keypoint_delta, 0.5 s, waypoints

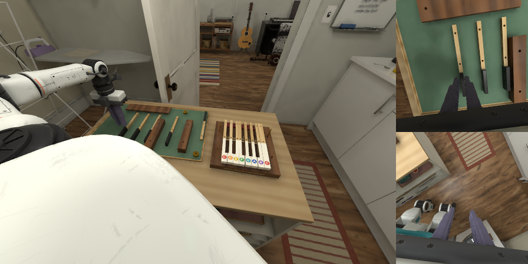R 372 274 -138, 0 100 1, 66 0 -75, 40. L -372 463 540, 0 100 0, 99 0 -14, 15. Base. Head 48 44. Camera 1349, 0 70 72, 100 0 0

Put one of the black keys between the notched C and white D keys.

R500500500 L500534500 B500500500
